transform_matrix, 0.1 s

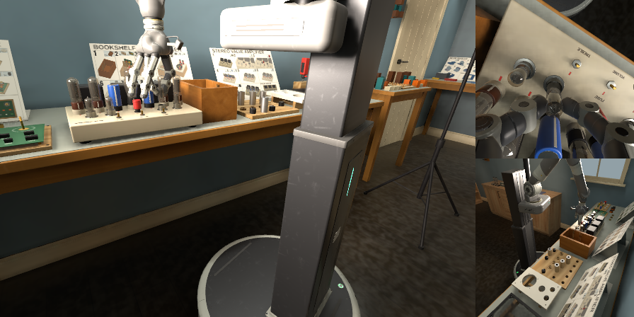R 467 124 954, -1 0 -100, -21 98 0, 14, tips 0 -21 175, 30 100 174, 0 17 178, -30 95 177. Base. Camera -288 625 1086, 57 -71 -41, -77 -64 4
matrix: -0.977 -0.212 -0.008 0.467 -0.212 0.977 -0.002 0.124 0.008 0.000 -1.000 0.954; gripper: 0.014; thumb: 0.000 -0.021 0.175; index: 0.030 0.100 0.174; middle: 0.000 0.017 0.178; ring: -0.030 0.095 0.177
base: 0.000 0.000 0.000

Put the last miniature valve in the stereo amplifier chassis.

matrix: -0.977 -0.213 -0.003 0.467 -0.213 0.977 -0.001 0.123 0.003 0.000 -1.000 0.954; gripper: 0.000; thumb: 0.000 0.000 0.167; index: 0.030 0.100 0.175; middle: 0.000 -0.014 0.162
